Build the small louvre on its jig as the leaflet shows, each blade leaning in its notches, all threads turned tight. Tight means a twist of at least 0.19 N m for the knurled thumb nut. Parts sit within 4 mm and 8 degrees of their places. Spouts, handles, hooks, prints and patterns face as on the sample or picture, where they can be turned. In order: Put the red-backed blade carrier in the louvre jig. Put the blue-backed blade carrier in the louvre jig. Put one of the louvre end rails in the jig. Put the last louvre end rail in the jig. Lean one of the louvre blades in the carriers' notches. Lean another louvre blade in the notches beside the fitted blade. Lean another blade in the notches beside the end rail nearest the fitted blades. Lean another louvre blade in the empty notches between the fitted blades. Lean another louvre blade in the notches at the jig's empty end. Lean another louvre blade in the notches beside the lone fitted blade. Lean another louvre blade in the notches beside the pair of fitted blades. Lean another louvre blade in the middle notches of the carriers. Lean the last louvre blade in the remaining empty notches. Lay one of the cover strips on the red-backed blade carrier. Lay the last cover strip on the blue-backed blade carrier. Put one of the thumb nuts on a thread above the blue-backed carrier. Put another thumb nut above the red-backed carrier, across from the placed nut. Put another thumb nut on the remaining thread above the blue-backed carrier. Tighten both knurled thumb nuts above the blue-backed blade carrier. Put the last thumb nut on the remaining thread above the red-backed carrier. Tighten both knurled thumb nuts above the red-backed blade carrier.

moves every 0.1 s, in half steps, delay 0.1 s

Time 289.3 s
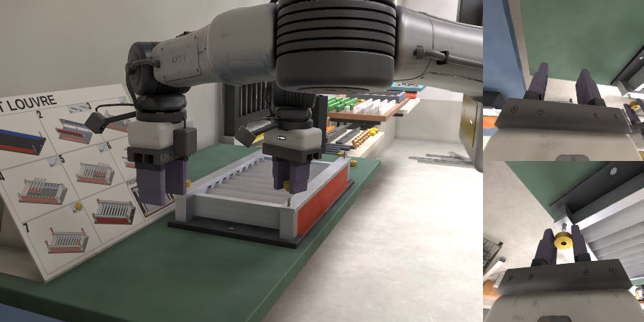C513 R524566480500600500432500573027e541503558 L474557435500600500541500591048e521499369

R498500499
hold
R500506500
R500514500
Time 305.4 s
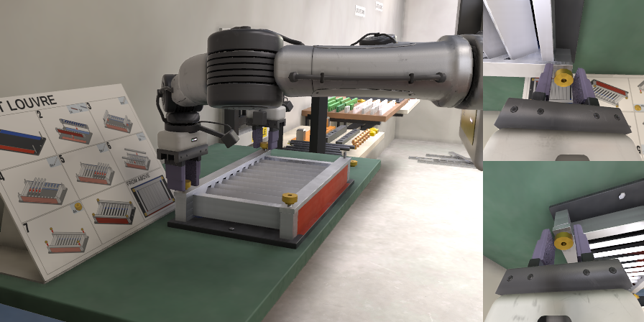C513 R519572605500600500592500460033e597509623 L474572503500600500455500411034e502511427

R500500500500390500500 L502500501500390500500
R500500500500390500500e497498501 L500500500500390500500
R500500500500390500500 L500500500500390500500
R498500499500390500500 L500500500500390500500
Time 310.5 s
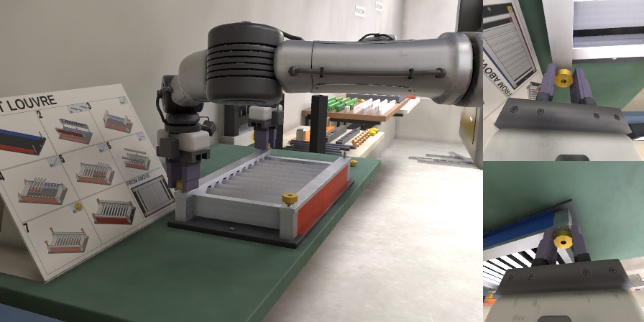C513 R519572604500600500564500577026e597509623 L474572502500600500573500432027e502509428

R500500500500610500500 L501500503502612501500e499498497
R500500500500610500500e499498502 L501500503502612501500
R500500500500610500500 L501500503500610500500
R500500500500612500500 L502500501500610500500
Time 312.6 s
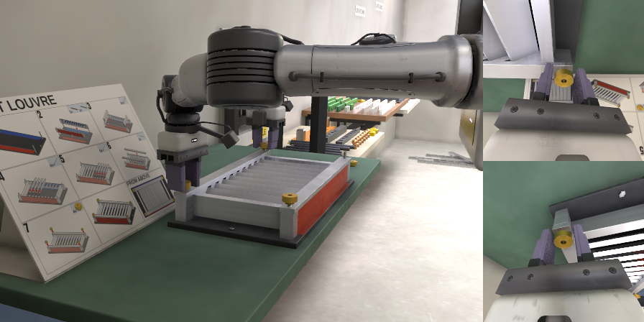C513 R519572604500600500591500459033e597509623 L474572503500600500454500411034e502510428

R500500500500390500500 L500500500500390500500
R500500500500390500500 L500500500500390500500e499496502
R500500500500388500500e497500501 L500500500500390500500
R500500500500390500500 L500500500500390500500
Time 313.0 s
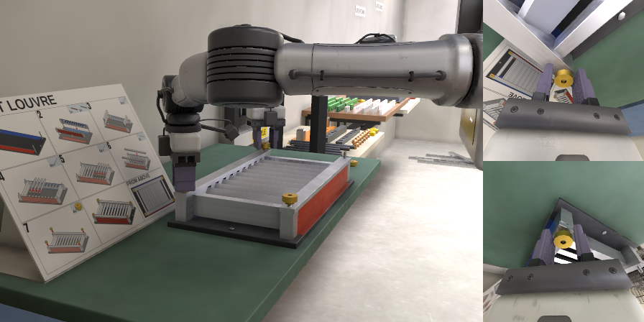C513 R519572604500600500593500538033e597509623 L474572503500600500532500405034e502510428

R500500500500390500500 L500500500500390500500
R502502501501390498500e497498501 L500500500500390500500e499496502
R500500500501390498500 L500500500500390500500
R498498499500390500500e500500500 L500500500500390500500e501492503
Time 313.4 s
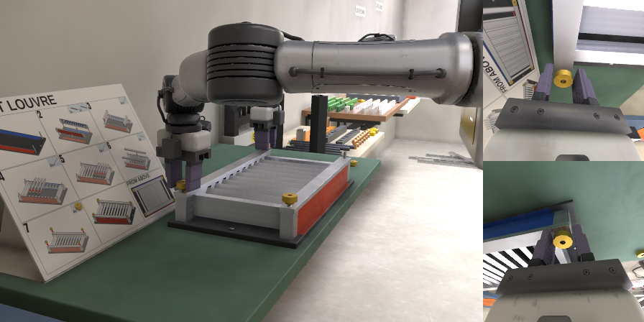C513 R519572604500600500537500593033e597509623 L474572503500600500590500457034e502509428

R500500500500390500500 L500500500500390500500
R502500501500390500500e499498502 L500498500500390500500
R500500500500390500500 L500500500500390500500
R500500500500390500500 L500500500500390500500e501492503
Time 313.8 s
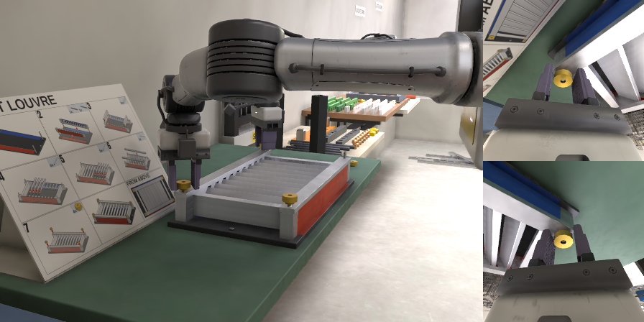C513 R519572604500600500458500591033e597509623 L474572503500600500593500536034e502508428

R500500500500390500500e497500501 L500502500501390498500
R500500500500390500500 L500500500501390498500
R500498500500390500500 L498498499500390500500
R500502500500390500500e499500502 L498500499500390500500
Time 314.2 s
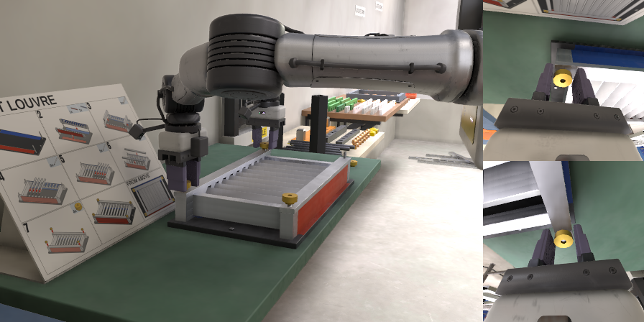C513 R519572604500600500406500533033e597509623 L474572503500600500539500592034e502507429

R500500500500390500500 L500500500500390500500e501490503
R500500500500390500500 L500500500500390500500
R500500500500390500500 L500498500500390500500
R500500500500390500500e498498499 L501500498500390500500e501492498
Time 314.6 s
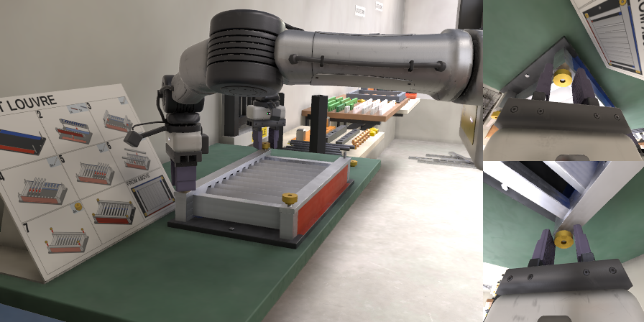C513 R519572604500600500411500455033e597509623 L474572503500600500461500592034e502505429

R500500500500398500500 L500502500500396500500
R500498500500434500500 L500500500500434500500
R500500500 L500500500500476500500
R500500500500496500500
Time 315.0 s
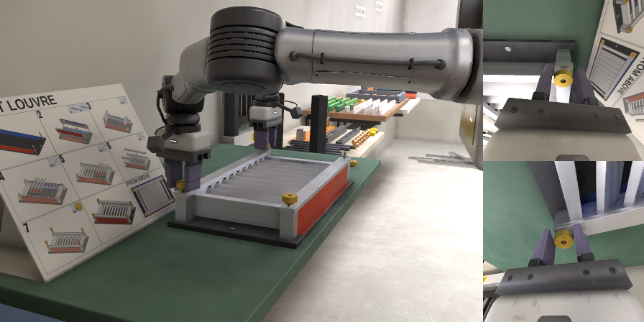C513 R519572604500600500451500413033e597509623 L474572503500600500416500554034e502505429

R500500500500500500482 L500500500500500500482
hold
hold
hold
hold
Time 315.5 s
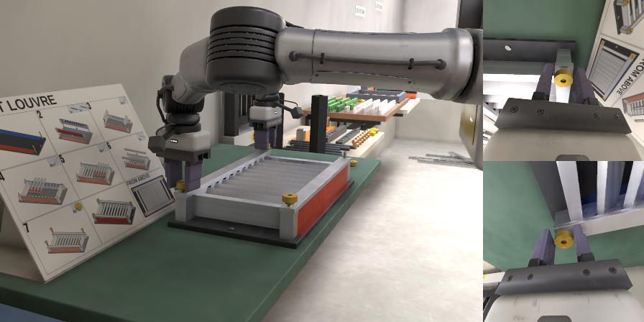C513 R519572604500600500452500412033e597509623 L474572503500600500416500554030e502505429

hold
hold
hold
hold
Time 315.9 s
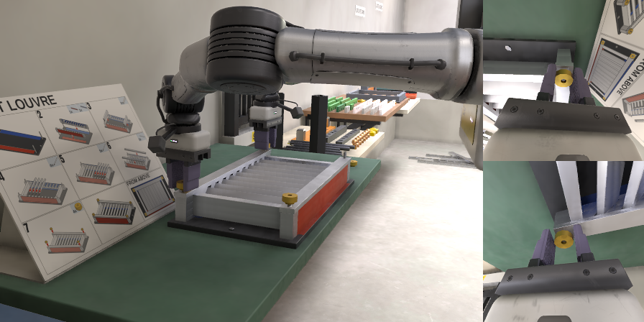C513 R519572604500600500452500413029e597509623 L474572503500600500416500554026e502505429

hold
hold
hold
R500500500500544500500 L499500502500544500500
R500500500500590500500e500496500 L499500502500590500500e501502498
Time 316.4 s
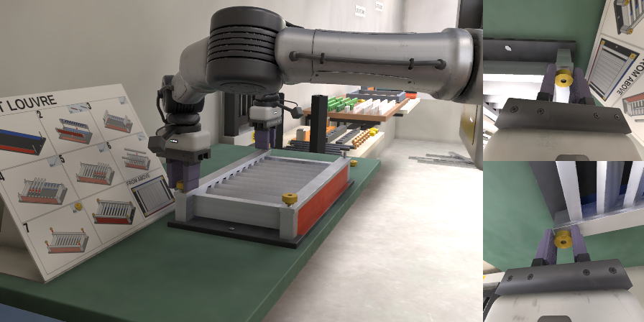C513 R519572604500600500449500414026e597509623 L474572503500600500418500557026e502505429

R500500500500608500500 L499500502500608500500
R500500500500610500500 L500500500500610500500
R500500500500610500500e500498500 L500500500500612500500e500504496
R500500500500610500500 L499500502500612500500
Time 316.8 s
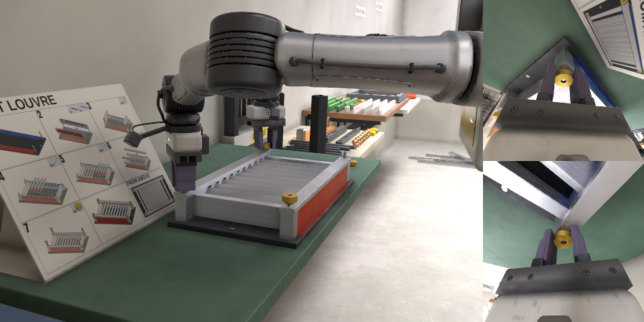C513 R519572604500600500403500475026e597510623 L474572503500600500481500598026e502506429

R502500501500610500500 L499500502500610500500
R502500501500610500500 L499500502500610500500e500506500
R502500501500610500500 L499500502500610500500
R502500501500610500500e497496501 L499500502500610500500
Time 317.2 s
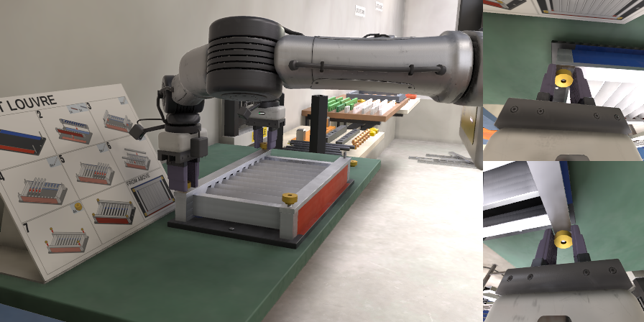C513 R519572604500600500415500553026e597510623 L474572503500600500558500581026e502507428

R502500501500610500500 L499500502500610500500
R502500501500610500500 L499500502500610500500e501502498
R502500501500612500500 L499500502500610500500
R502500501500610500500e499498502 L499500502500610500500
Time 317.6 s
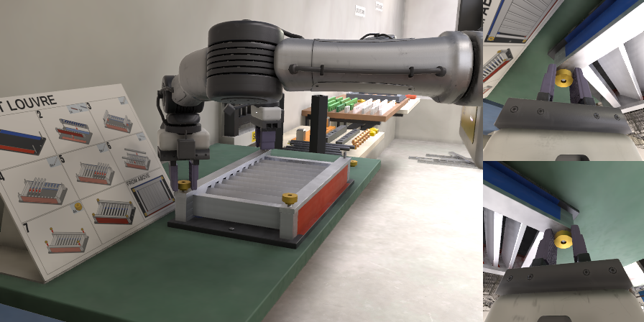C513 R519572604500600500479500598026e597509623 L474572502500600500599500514026e502508428

R502500501500610500500 L499500502500610500500e499502497
R502500501500610500500 L499500502500610500500
R502500501500610500500 L499500502500610500500
R502500501500610500500e497498501 L499500502500610500500e499502502
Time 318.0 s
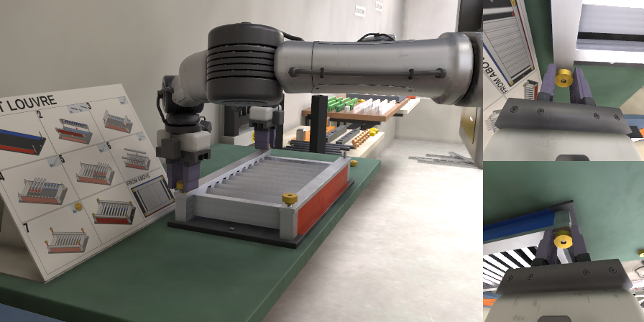C513 R519572604500600500556500583026e597509623 L474572503500600500579500439026e502509428

R502500501500610500500 L499500502500610500500
R502500501500610500500 L501500503500610500500
R500500500500610500500e500498500 L499500502500610500500e499500502
R500500500500610500500 L499500502500610500500
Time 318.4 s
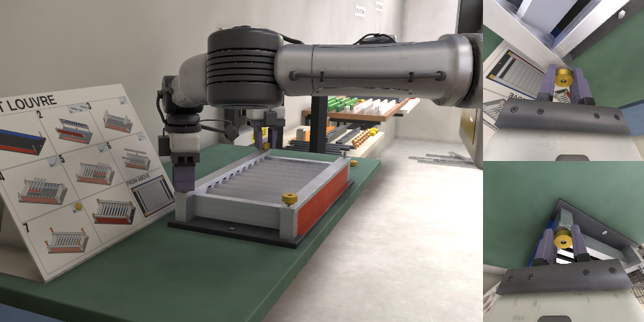C513 R519572604500600500599500517026e597509623 L474572503500600500511500401026e502510427

R500500500500610500500 L500500500500610500500
R500500500500612500500e500498500 L500500500500610500500e499502502
R500500500500610500500 L500500500500610500500
R500500500500602500510 L499500502499602502510
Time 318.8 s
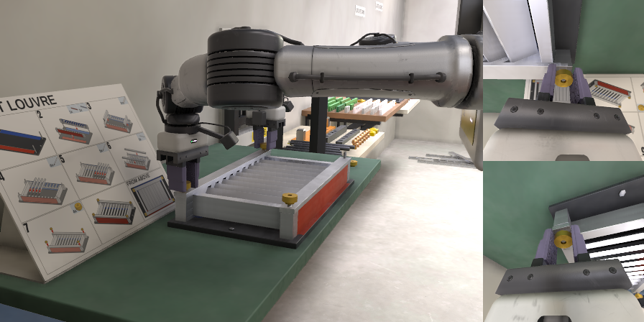C513 R519572604500600500580500440026e597509623 L474572503500600500436500423026e502511427

R500500500500566500507 L499500502500566500508
R500500500500526500500
hold
L500500500
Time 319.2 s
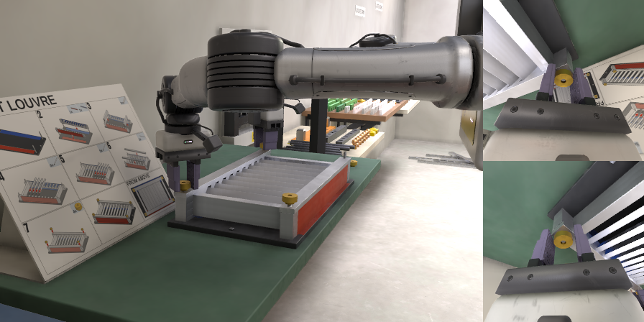C513 R519572604500600500551500414034e597509623 L474572503500600500411500454032e502511428

L502500501500500500500
hold
L500500500
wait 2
R500500500500454500500e500494500 L500500500500454500500e500492500
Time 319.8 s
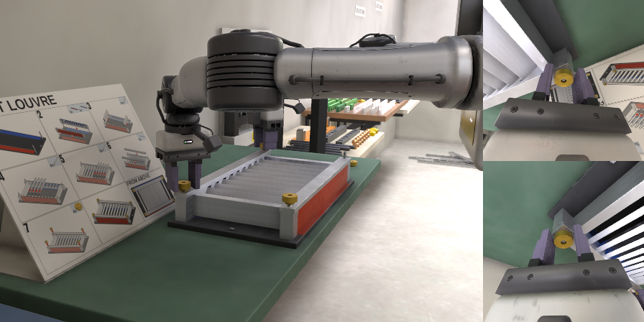C513 R519572604500600500551500414033e597509623 L474572503500600500411500454034e502511428

R500500500500410500500 L500500500500410500500
R500500500500392500500 L500500500500392500500
R500502500500390500500e500500500 L500500500500390500500e499496502
R500500500500390500500 L500500500500390500500
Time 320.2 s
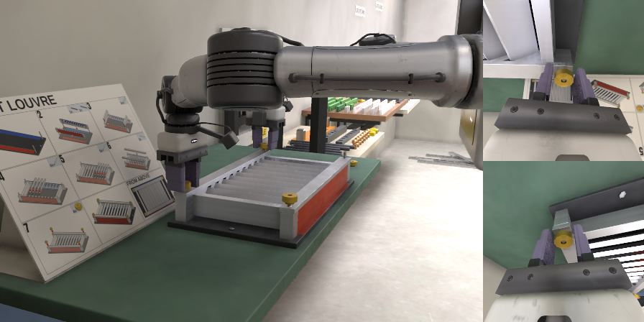C513 R519572604500600500591500460033e597509623 L474572503500600500454500411034e502511428

R500498500500390500500 L500500500500390500500
R500500500500390500500e499500502 L501502498500390500500e499494502
R500502500500390500500 L501500498500390500500
R500500500500390500500 L500498500500390500500
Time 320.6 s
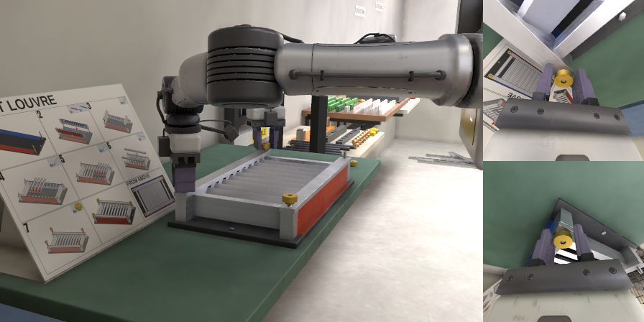C513 R519572604500600500592500538033e597509623 L474572503500600500533500405034e502510428

R500500500500390500500e499500502 L500500500500390500500e498498503
R500500500500390500500 L500500500500390500500
R500500500500390500500 L502500501500390500500e499494502
R500500500501390498500 L500500500500390500500
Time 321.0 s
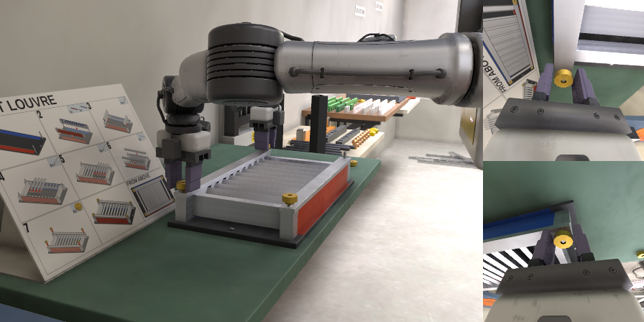C513 R519573604500600500537500593033e597509623 L474572503500600500591500458034e502509428

R500500500501390498500e497500501 L499500502500390500500e501494503
R500500500500390500500 L500500500500390500500
R500498500500390500500e500496500 L500498500500390500500e501494503
R500500500500390500500 L500500500500390500500
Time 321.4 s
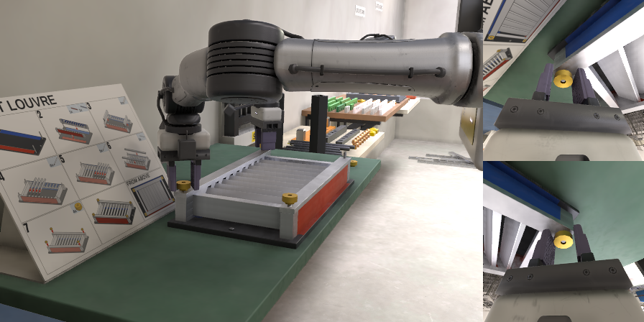C513 R519572604500600500458500591033e597510623 L474572503500600500593500536034e502508428

R498500499500390500500 L500500500500390500500e500496504
R500500500500390500500 L500500500501390498500
R500500500500390500500e500496500 L500500500500390500500e501492503
R502500501500390500500 L500500500500390500500
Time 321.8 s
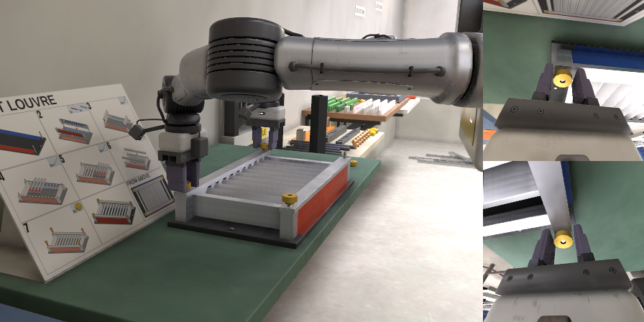C513 R519572604500600500406500533033e597510623 L474572503500600500538500592034e502508428

R500500500500390500500 L500500500502390501500e500490500
R500502500500390500500 L498500499502390501500
R500500500500390500500 L498498499500390500500
R500500500500390500500e498496499 L500500500500390500500e501494503
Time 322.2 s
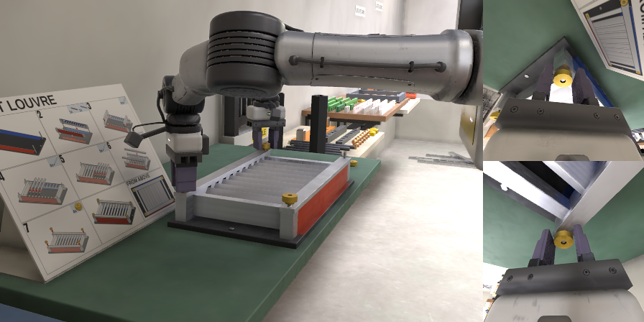C513 R519573604500600500411500455033e597510623 L474572503500600500460500592034e502506429

R500500500500398500500 L502502501500398500500
R500498500500434500500 L500500500500434500500
R500500500
R500500500500496500500
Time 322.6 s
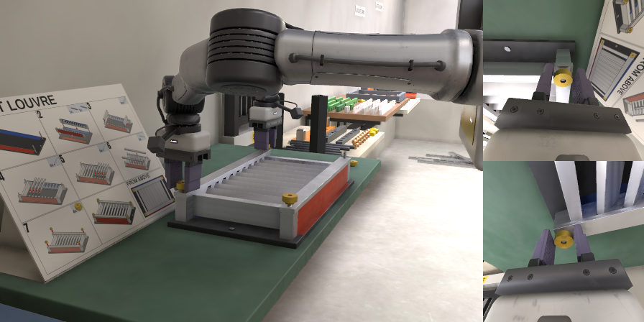C513 R519572604500600500451500413033e597509623 L474572503500600500416500554034e502505429

R500500500500500500482 L500500500500500500482
hold
hold
hold
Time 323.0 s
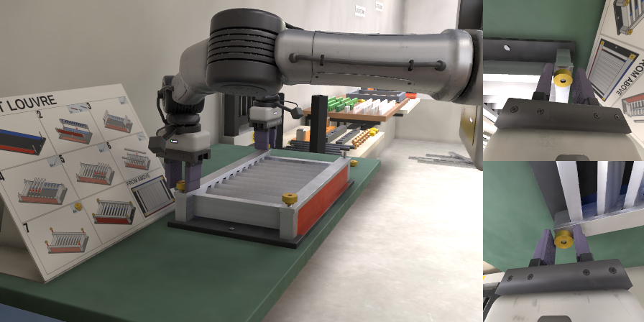C513 R519572604500600500452500412028e597509623 L474572503500600500415500553034e502505429

hold
hold
hold
hold
R500500500500544500500 L499500502500546500500e501498498
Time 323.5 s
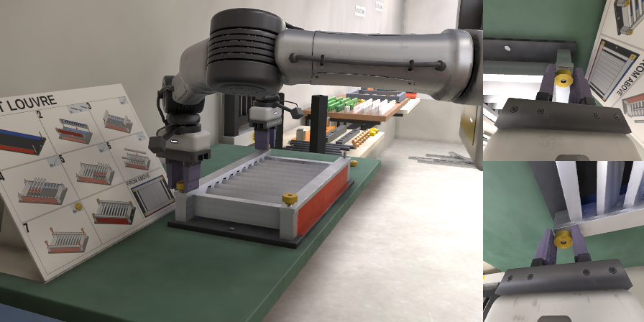C513 R519572604500600500452500412027e597509623 L474572503500600500415500553027e502505429

R500500500500590500500 L499500502500590500500
R500500500500610500500 L499500502500608500500
R500500500500610500500e500498500 L499500502500610500500e500504500
R500500500500610500500 L499500502500610500500
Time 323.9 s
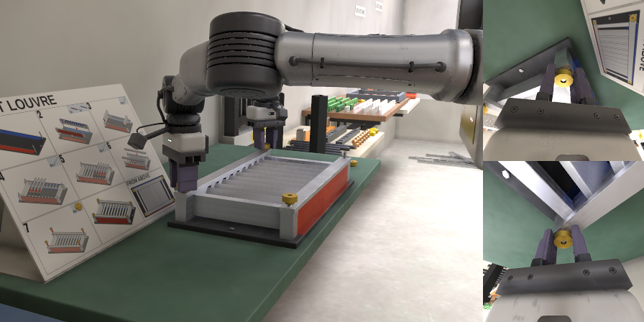C513 R519572604500600500410500457027e597510623 L474572503500600500462500592027e502506429

R502500501500610500500 L499500502500610500500
R502500501500610500500e498496499 L499500502500610500500e501504498
R502500501501610498500 L499500502500610500500
R502500501500610500500 L499500502500610500500
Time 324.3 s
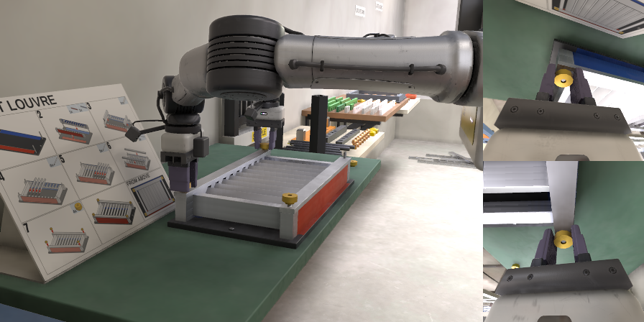C513 R519572604500600500406500535027e597509623 L474572503500600500540500592027e502507428

R502500501500610500500 L499500502500612500500e500506500
R502500501501610498500e498498499 L499500502500612500500
R502500501500610500500 L499500502500610500500
R502500501500610500500 L499500502500610500500
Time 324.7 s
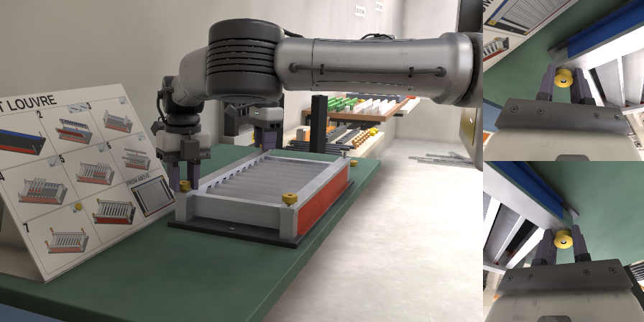C513 R519572604500600500460500592027e597509623 L474572503500600500594500534027e502508428

R502500501500610500500e499498502 L499500502500610500500e499504502
R502500501500610500500 L499500502500610500500
R502500501500610500500 L499500502500610500500
R502500501500610500500e499498502 L499500502500610500500e499502502
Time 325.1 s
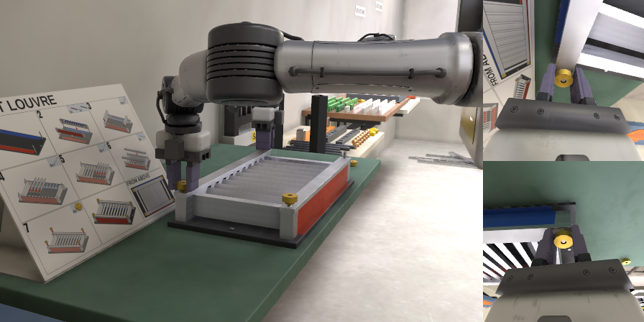C513 R519573604500600500538500592027e597509623 L474573503500600500590500456027e502509428

R502500501500610500500 L499500502500610500500
R500500500500610500500 L499500502500610500500
R500500500500610500500e500498500 L499500502500610500500e500500500
R500500500500612500500 L499500502500610500500
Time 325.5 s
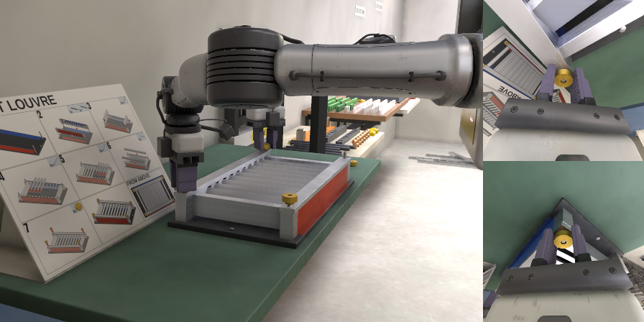C513 R519573604500600500593500537027e597509623 L474573503500600500530500405027e502510428

R500500500500610500500 L499500502500610500500
R500500500500610500500e500498500 L499500502500610500500e500502500
R500500500500610500500 L499500502500610500500
R500500500500610500500 L499500502500612500500
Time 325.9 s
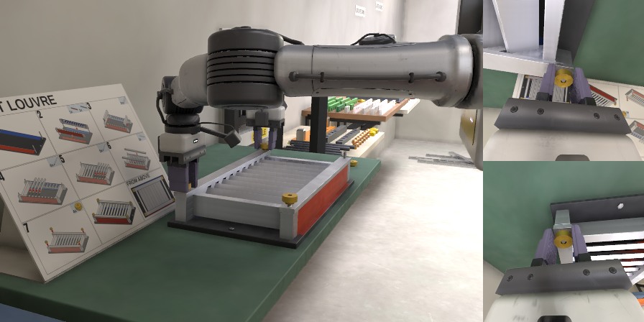C513 R519573604500600500591500458027e597509623 L474573503500600500453500412027e502511428

R500500500500604500510e499500502 L499500502500604500510e500498500
R500500500500566500506 L499500502500566500506
R500500500500526500500
hold
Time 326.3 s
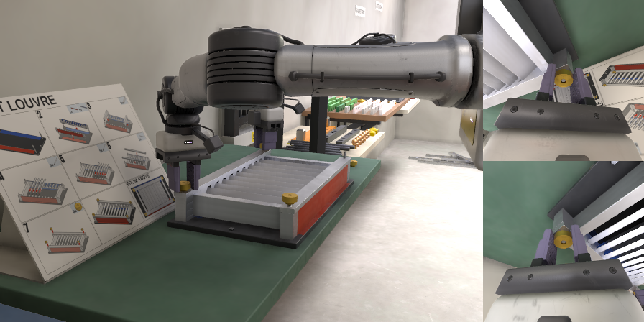C513 R519573604500600500552500414027e597509623 L474573503500600500411500454028e502510428

L500500500500500500500
hold
hold
hold
R500500500500454500500 L500500500500454500500
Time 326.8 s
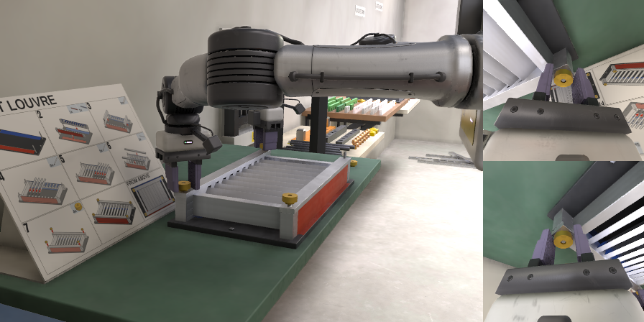C513 R519573604500600500551500414033e597509623 L474573503500600500411500454033e502511428

R500500500500410500500e499500502 L500500500500410500500
R500500500500390500500 L500500500500392500500
R500500500500390500500e499498502 L500500500500390500500
R500500500500390500500 L500500500500390500500
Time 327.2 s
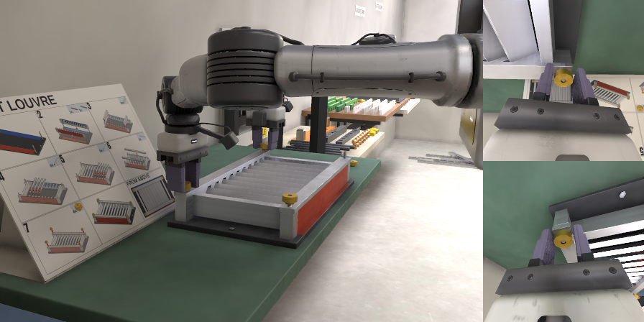C513 R519573604500600500592500460033e597509623 L474573503500600500454500411033e502511428

R500500500500390500500 L500500500500390500500e500492500
R500500500500390500500 L500500500500390500500
R500500500500390500500e499498502 L499500502500390500500
R500500500500390500500 L502500501500390500500
